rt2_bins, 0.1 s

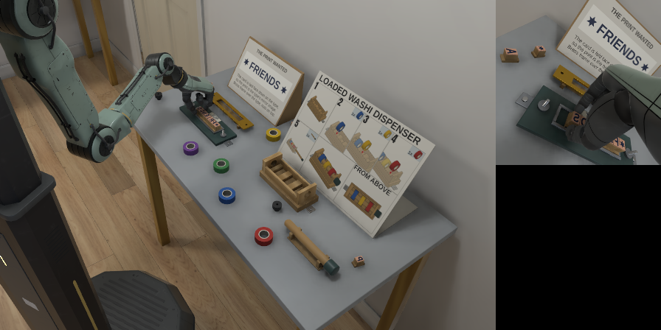R 616 -34 37, 3 -2 -100, 85 -52 3, 12, tips 20 35 148, 20 79 150, 8 54 76, -14 51 68. Base. Camera -468 -767 996, 65 32 -69, 45 -89 1

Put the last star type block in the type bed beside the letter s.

0 129 128 130 128 128 128 223 128 127 128 128 128 128 128 130 131 128 128 129 128 128 128
